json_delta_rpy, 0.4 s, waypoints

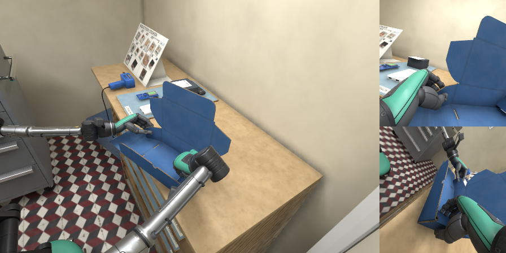R 632 -105 844, 27 5 -96, -17 99 0, 39, tips 15 20 124, 21 74 125, 4 74 125, -12 75 122, -28 78 110. L 619 164 848, 68 -58 -44, -73 -54 -42, 0, tips 15 -42 123, 20 -56 124, 2 -49 124, -13 -50 122, -28 -53 109. Base. Camera 393 -428 1366, 45 65 -61, 85 -52 7

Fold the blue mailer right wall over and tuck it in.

{"right": {"position": {"x": 5.1, "y": -8.9, "z": -12.8}, "rotation": {"roll": 10.6, "pitch": -5.9, "yaw": 6.5}, "grip": 0.19, "thumb": {"thumb_x": 1.4, "thumb_y": 15.7, "thumb_z": -2.8}, "index": {"index_x": 0.0, "index_y": -7.9, "index_z": -1.0}, "middle": {"middle_x": 0.0, "middle_y": -2.0, "middle_z": -0.5}, "ring": {"ring_x": 0.0, "ring_y": -4.7, "ring_z": 0.0}, "little": {"little_x": 0.0, "little_y": -5.5, "little_z": 0.0}}, "left": {"position": {"x": 0.1, "y": -0.7, "z": -0.1}, "rotation": {"roll": 0.2, "pitch": -0.1, "yaw": -0.1}, "thumb": {"thumb_x": -3.2, "thumb_y": -26.7, "thumb_z": -14.1}, "index": {"index_x": 0.1, "index_y": 22.6, "index_z": -11.9}, "middle": {"middle_x": 3.0, "middle_y": 10.0, "middle_z": -5.7}, "ring": {"ring_x": 0.0, "ring_y": -0.1, "ring_z": 0.0}, "little": {"little_x": 0.1, "little_y": 0.0, "little_z": 0.0}}, "base": {"forward": -0.1, "left": 0.0, "turn_left": 0.0}}
